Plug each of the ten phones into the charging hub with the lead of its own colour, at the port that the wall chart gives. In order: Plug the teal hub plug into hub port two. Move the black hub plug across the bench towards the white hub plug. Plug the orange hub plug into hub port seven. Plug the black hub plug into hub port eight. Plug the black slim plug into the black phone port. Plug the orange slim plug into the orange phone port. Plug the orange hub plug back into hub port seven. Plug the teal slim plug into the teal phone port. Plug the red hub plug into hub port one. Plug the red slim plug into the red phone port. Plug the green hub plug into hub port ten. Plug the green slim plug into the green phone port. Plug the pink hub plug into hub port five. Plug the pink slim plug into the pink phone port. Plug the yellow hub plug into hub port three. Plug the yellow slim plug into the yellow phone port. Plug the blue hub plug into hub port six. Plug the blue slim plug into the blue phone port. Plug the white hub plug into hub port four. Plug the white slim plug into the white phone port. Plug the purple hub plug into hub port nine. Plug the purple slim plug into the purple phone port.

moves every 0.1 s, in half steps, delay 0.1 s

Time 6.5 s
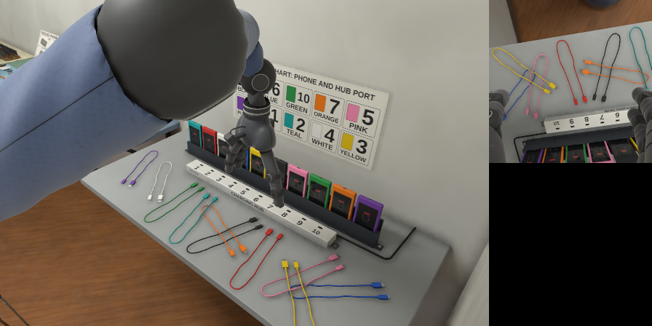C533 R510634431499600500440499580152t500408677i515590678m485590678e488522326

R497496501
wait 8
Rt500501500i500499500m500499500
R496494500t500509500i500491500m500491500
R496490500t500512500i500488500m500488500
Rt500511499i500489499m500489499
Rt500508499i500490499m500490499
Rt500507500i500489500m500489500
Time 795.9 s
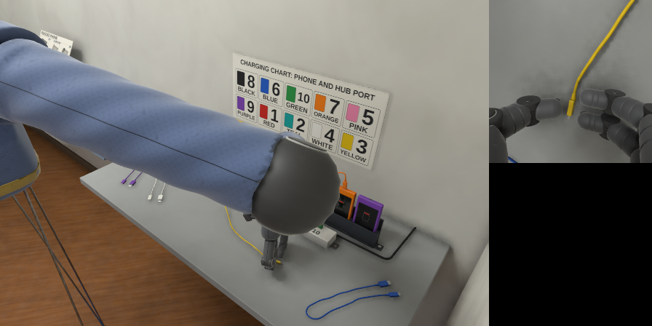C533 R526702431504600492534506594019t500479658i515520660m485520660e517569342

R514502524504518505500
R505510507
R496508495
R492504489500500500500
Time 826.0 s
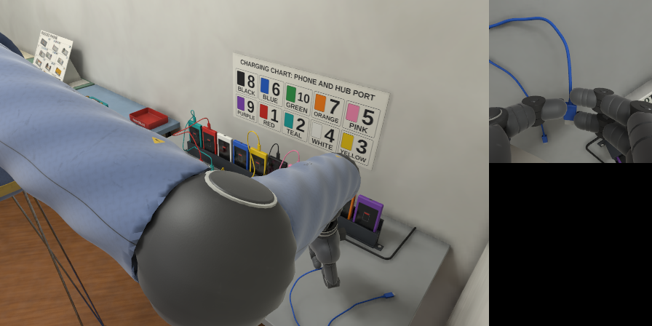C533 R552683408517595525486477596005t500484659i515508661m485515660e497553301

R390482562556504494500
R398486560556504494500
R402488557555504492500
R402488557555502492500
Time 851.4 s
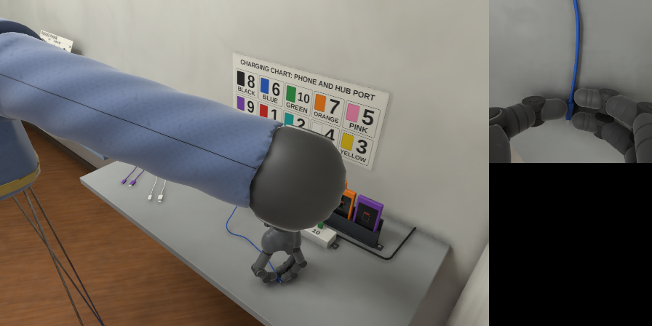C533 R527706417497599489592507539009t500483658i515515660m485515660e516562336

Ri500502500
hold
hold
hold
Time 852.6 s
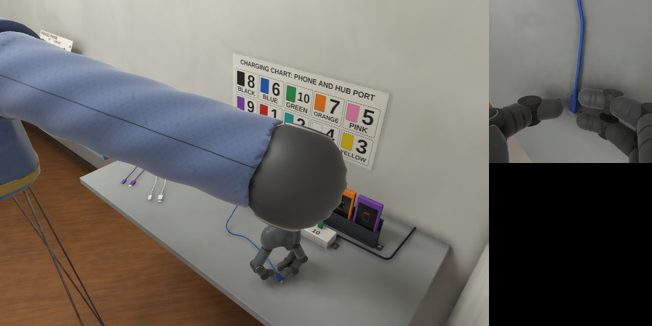C533 R527703417497599489591507540015t500480659i515518660m485518660e516561335

hold
hold
hold
hold
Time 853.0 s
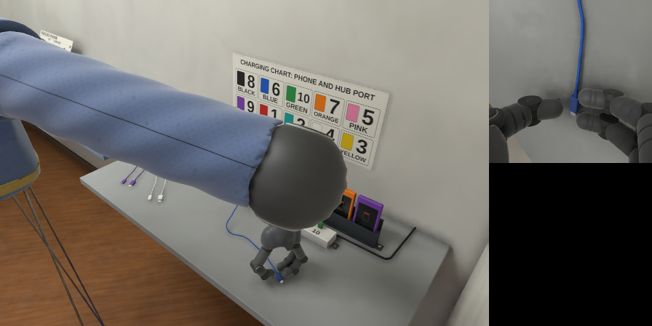C533 R527703417497599489591507540015t500480659i515518660m485518660e516561335

hold
hold
hold
hold
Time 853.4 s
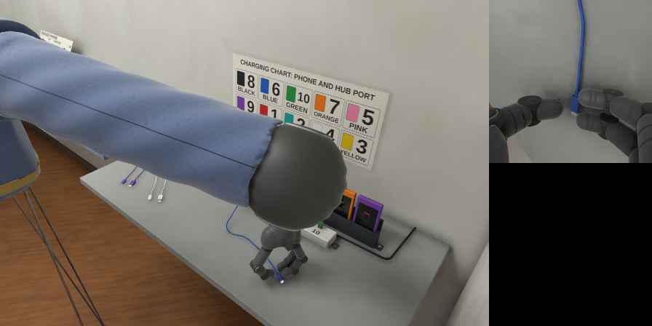C533 R527703417497599489591507540015t500480659i515518660m485518660e516561335

hold
hold
hold
hold
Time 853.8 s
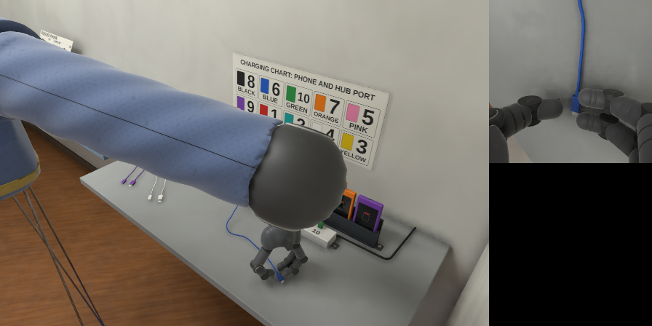C533 R527703417497599489591507540015t500480659i515518660m485518660e516561335

hold
hold
hold
hold
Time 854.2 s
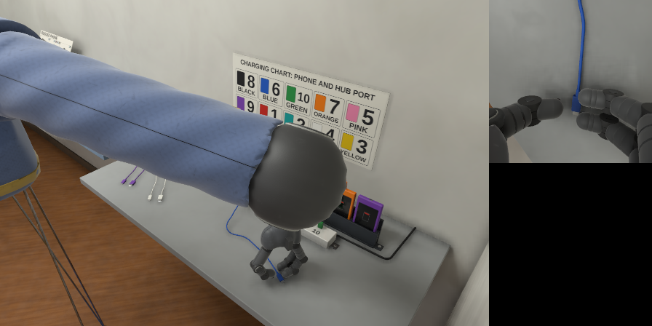C533 R527703417497599489591507540015t500480659i515518660m485518660e516561335

hold
hold
hold
hold
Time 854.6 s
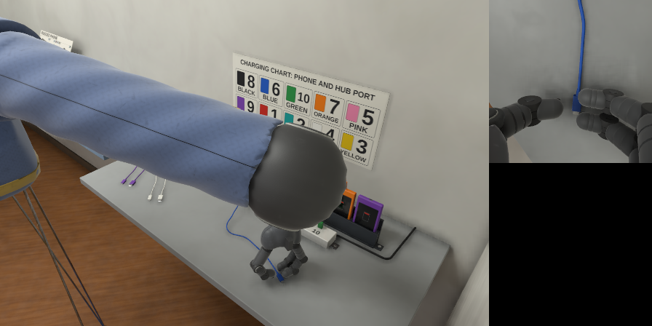C533 R527703417497599489591507540015t500480659i515518660m485518660e516561335

hold
R497496501500502500500
R499498506500504500500
R500500509500506500500
R500502509500506500500
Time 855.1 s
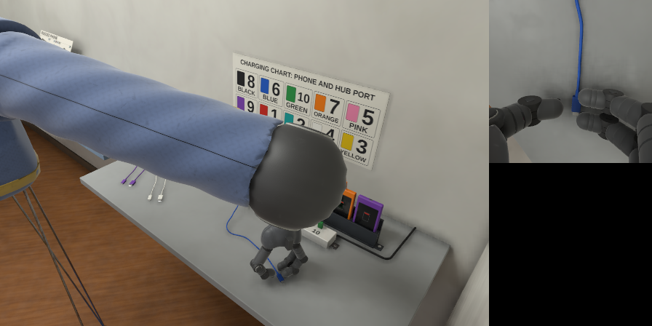C533 R527703418496599489592508538015t500480659i515518660m485518660e516561336

R500504504
R497506501
R496506500
R497506501
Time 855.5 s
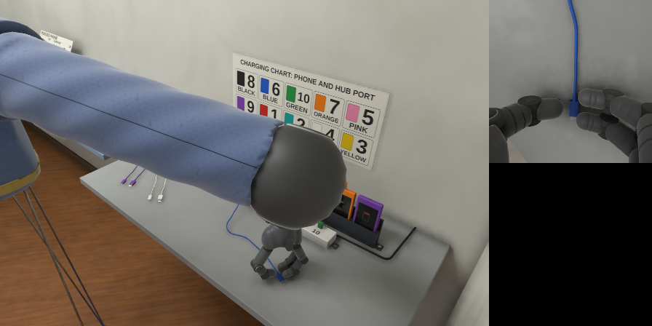C533 R527705418496599489593508536015t500480659i515518660m485518660e516562337

R497504501
R497506501
R497496501
Rm500502503
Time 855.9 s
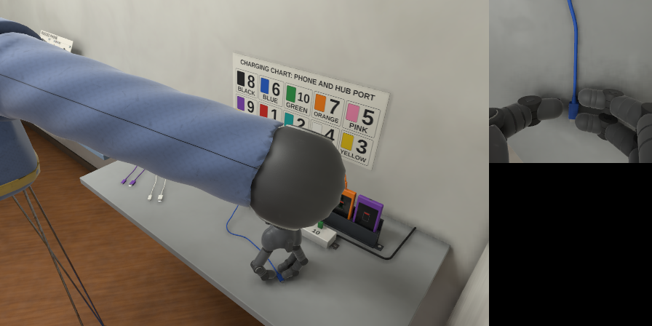C533 R527706419496599489593508536014t500480659i515518660m485516658e516563338

hold
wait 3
Rt500506500i500495500m500496501
hold
Ri500495500m500495500
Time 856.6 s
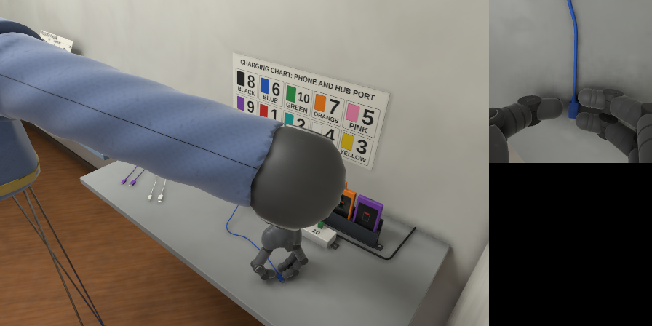C533 R527705419496599489593508536013t500481659i515517660m485517660e516562337

R496498500t500504500i500495500m500495500
Rt500503500i500495500m500495500
Rt500504500i500495500m500496501
Rt500504500i500499500m500496501
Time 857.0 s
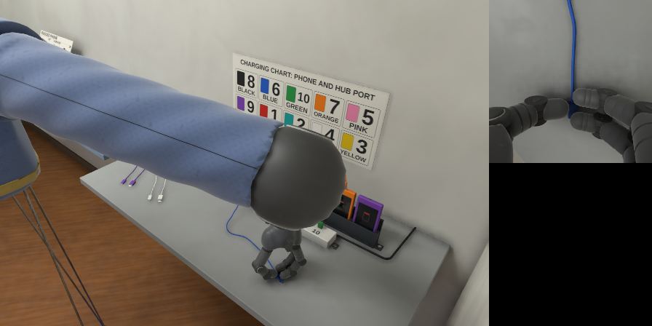C533 R527705419496599489593508536001t500487659i515511660m485510659e516562337

Rt500501498i500499499m500501500
Rt500503497i500497498m500500499
Rt500504496i500495497m500499498
hold
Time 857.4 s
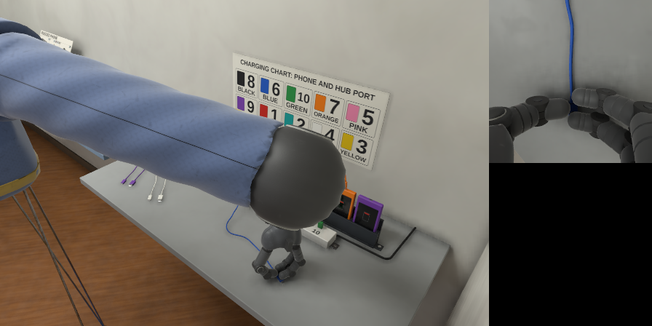C533 R527705419496599489593508536000t500488659i515511660m485508659e516562337

Rt500504498i500495498m500497499
Rt500503499
hold
Ri500498500m500498500
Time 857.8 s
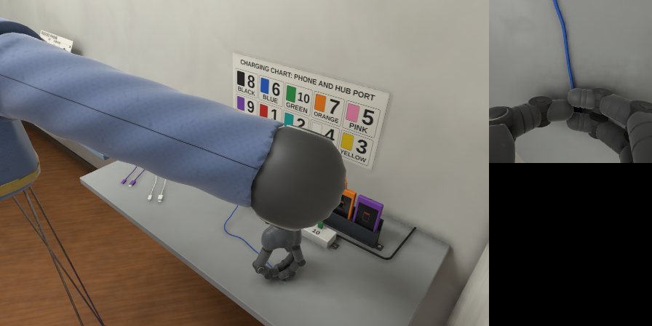C533 R527705419496599489593508536000t500492656i515506658m485506658e516562337

hold
Rt500502499m500498499
Rt500503499i500498499m500498499
Rt500500501i500500501m500500501
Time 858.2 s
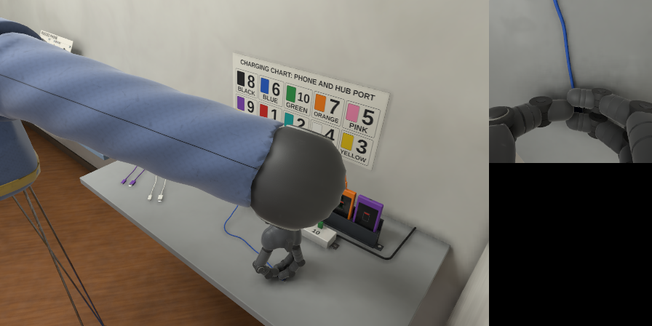C533 R527705419496599489593508536000t500492656i515505659m485506659e516562337

Rt500499501
hold
Rt500502499i500498499m500498499
Rt500504498i500497498m500497498
R498494499t500503498m500498498
R497488501t500498500i500503500m500503500
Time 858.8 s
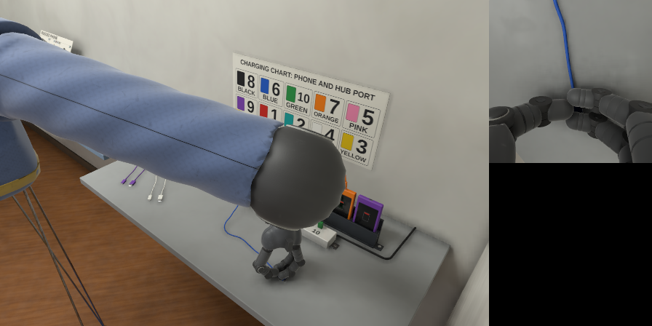C533 R527705419496599489593508536000t500492657i515505659m485505659e516562337

R497482501t500491501i500510501m500510501
R501480503t500488502i500512501m500512501
R505484503i500510501
R505492503
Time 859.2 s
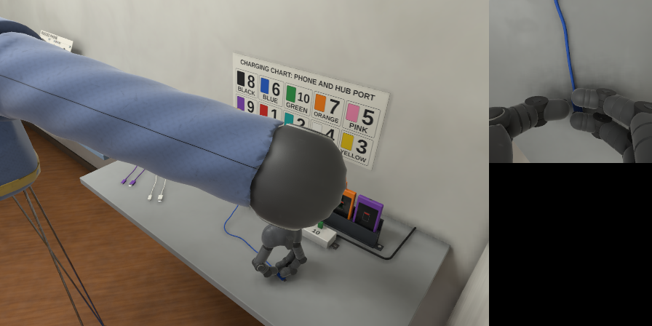C533 R527703419496599489593508536005t500485658i515513659m485513660e516562337

R503496502
hold
hold
hold
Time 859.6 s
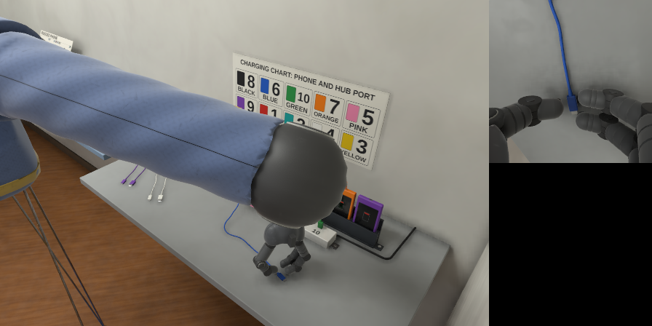C533 R529702419496599489593508536015t500480659i515518660m485518660e516561337

R496500500500492500500
R495502502500482500500
R496504503500472500500
R496504503499468497500
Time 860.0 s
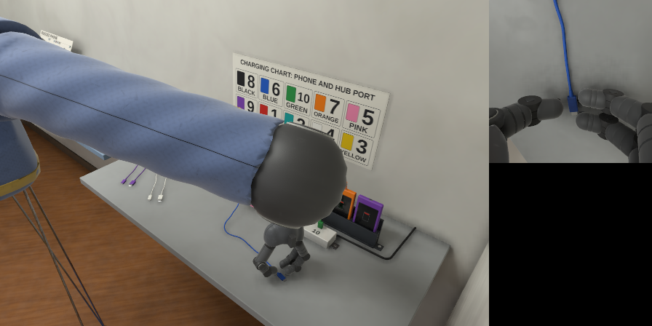C533 R528703419496599489591508542015t500480659i515518660m485518660e516562337

R496504503499474497500
R495502502500482500500
hold
hold
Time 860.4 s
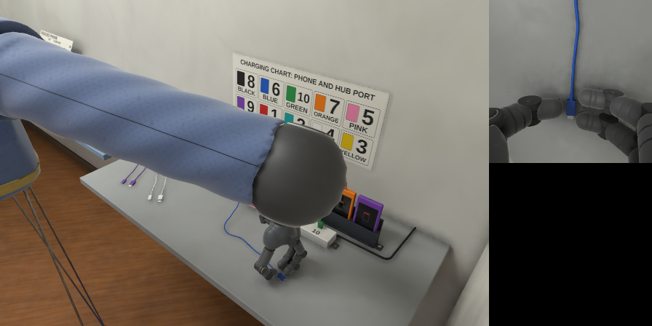C533 R528704420499599488581507558015t500480659i515518660m485518660e517562338

hold
R499498502
R500502500503500499500
R500506500504500500500
R498506499
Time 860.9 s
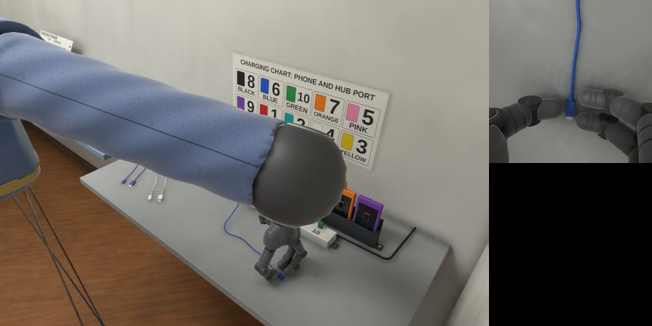C533 R529705420499599489581507558015t500480659i515518660m485518660e517562338

R497506501
R496506500
R496506500
R497496501
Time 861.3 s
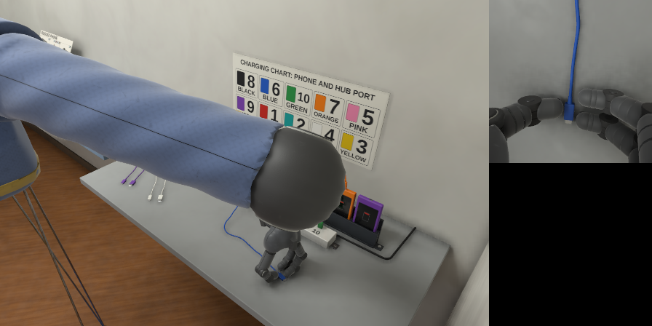C533 R529706420499600491581506559015t500480659i515518659m485518660e516563337

R497494498
hold
hold
hold
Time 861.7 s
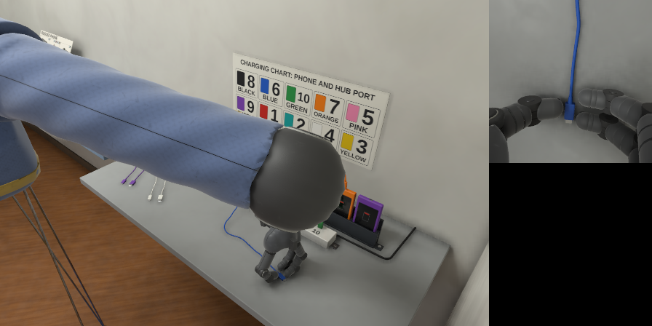C533 R529706420499600491581507559015t500480659i515518660m485518660e516563337

hold
R496498503t500506499i500496500m500495500
R495500504t500506500
Ri500496500m500495500
R496498500t500504500i500496501m500495500
Rt500498500i500496501m500501500
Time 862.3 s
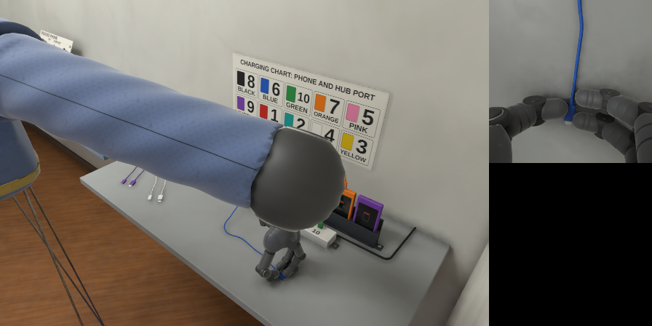C533 R528706420499600491581506559006t500485659i515514659m485514660e516563338

Ri500496501
Ri500495500m500500499
Ri500495500
Ri500495500
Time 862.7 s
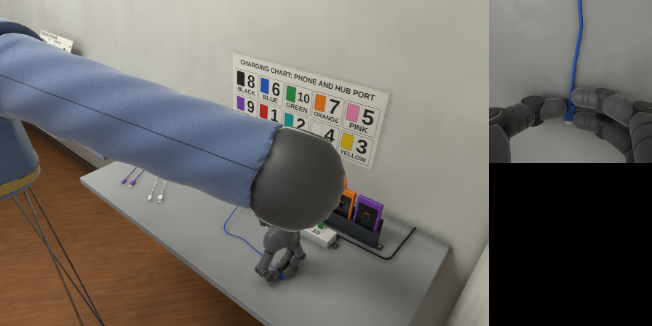C533 R528706420499600491581506559006t500483659i515509660m485514660e516563337

Ri500499500
Rt500504498i500498499m500497499
Rt500508496i500496497m500495497
Rt500510495i500494496m500493496
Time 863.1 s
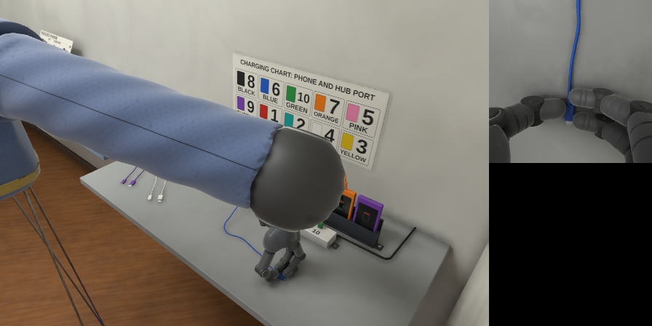C533 R528706420499600491581506559004t500484658i515507660m485513660e516563337

Ri500493496
Rt500509496
R497496501t500510495i500492495m500492496
R496482503i500491495
R496462511503498499500t500511494m500491496
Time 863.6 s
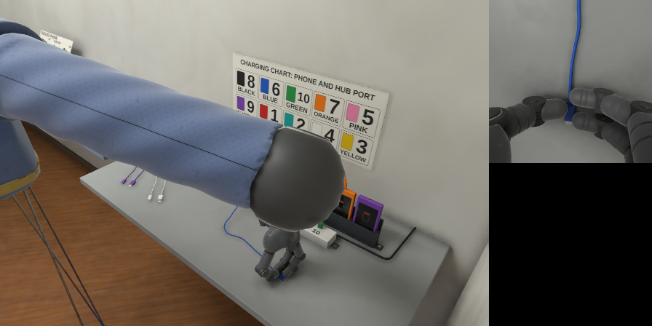C533 R528706420499600491581507559003t500485658i515508660m485513659e516563337

R489436537507496499500
R480424564515494497500
R473430595532496488500
R464446610549500482500e477490446
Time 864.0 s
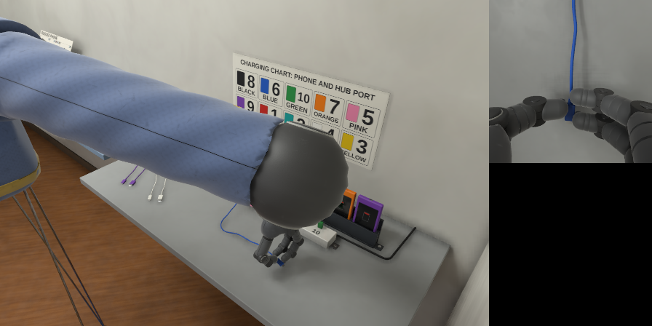C533 R527695428500600496579502561003t500486658i515508661m485513660e516560335

R460454617559508476500e470498435
R462458618564516476500e470506440
R462460614562522479500
R464462610559526485500
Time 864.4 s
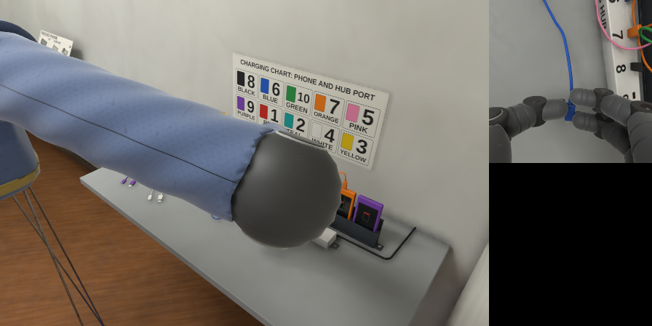C533 R520685452516593532580469551003t500486658i515508661m485513660e512559326

R465464604556530490500
R467466601555532492500
R466466598555532496500e497558521
R465466595555532501500
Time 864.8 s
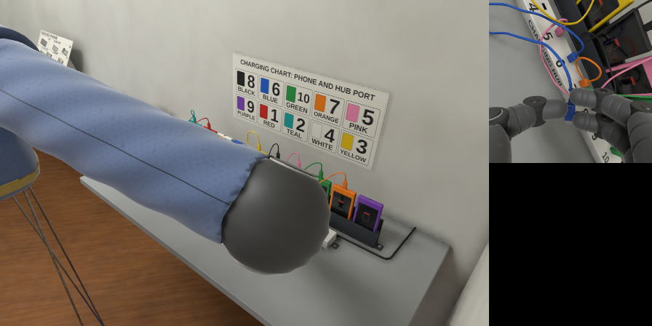C533 R514678475533574559584448518003t500486658i515508661m485513660e510567325

R470462595554534502500
R468464599556534506500
R468460603559534510500e491618586
R468462603557532513500e483624600
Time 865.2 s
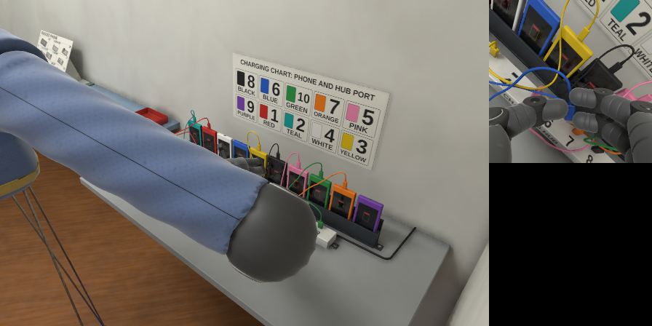C533 R508669496547551572585452479002t500486658i515508661m485514660e510584336

R469460604557530516500e474626609
R468460606557528516500e465626616
R469458609557526518500e459618624
R478464602546522516500e460596613
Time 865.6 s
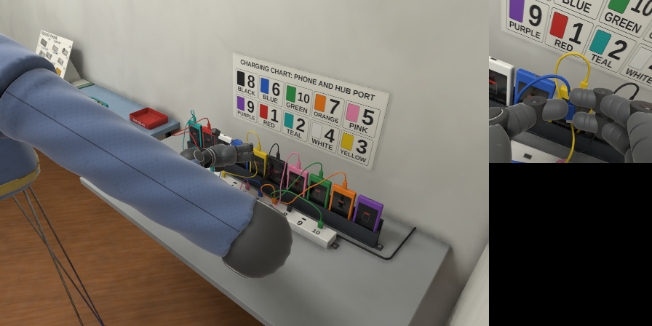C533 R503661518557528577582478447002t500486658i515508661m485514660e506608358

R484472590533516511500e468568594
R493484562518508505500e480538564
R499496538508504502500e491516536
R502502517
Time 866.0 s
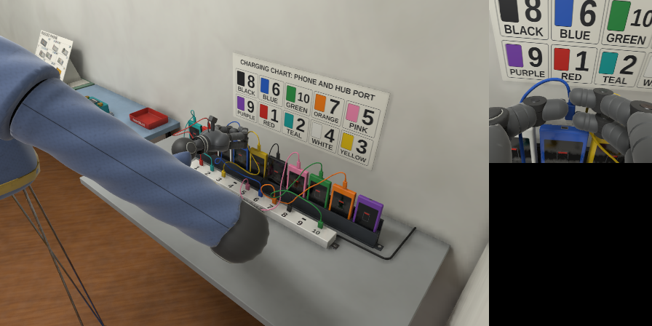C533 R500655536564516575576499435002t500486658i515508661m485514660e500623377

hold
hold
hold
hold
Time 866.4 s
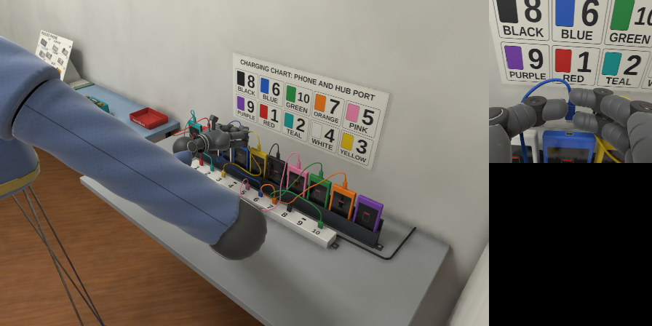C533 R501655538564515575576500435002t500486658i515508661m485514660e499624380

hold
R497500501500498500500
R497504496500494500500
R498506495499490502500
R498508495499492502500
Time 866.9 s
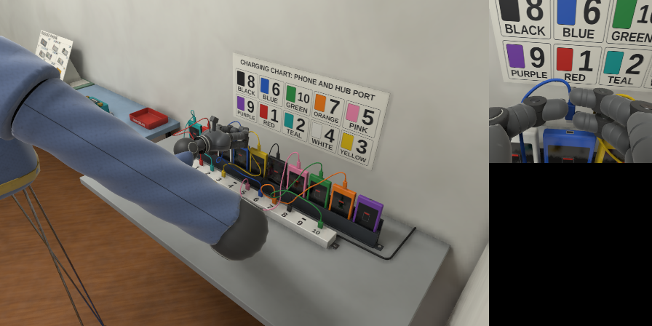C533 R501656538562515577578500437002t500486658i515508661m485514660e500623379

R497508496499494502500
R497510498497494501500
R497508501
R497506501500498500500
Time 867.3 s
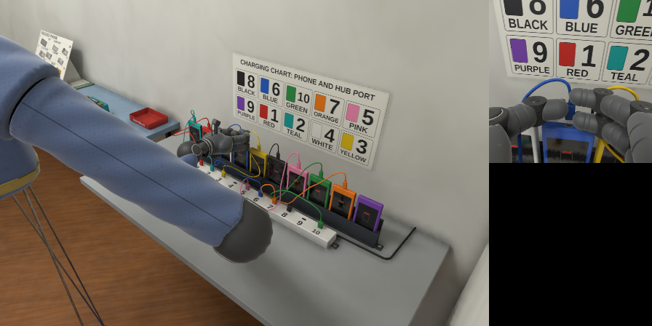C533 R501659537559517579580500440002t500486658i515508661m485514660e501620375

R496504500
R497502501
R499500502
R500500504
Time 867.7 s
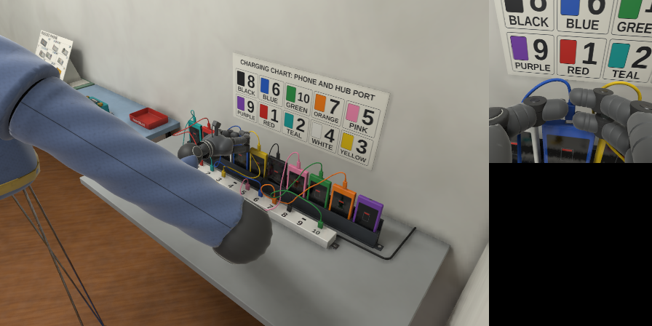C533 R501660538558517580581501441002t500486658i515508661m485514660e501620374

R501500503
R498502503
R499502502e505494503
R497496501e502496497
